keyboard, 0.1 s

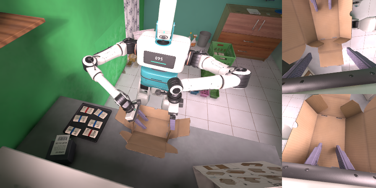R 42 859 485, 57 81 -15, -25 0 -97, 50. L 203 718 445, 16 99 -4, 24 0 97, 128. Base. Camera 878, 1 75 66, 100 -2 0

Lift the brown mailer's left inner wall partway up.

L> a1 f12 s2 i1 j3
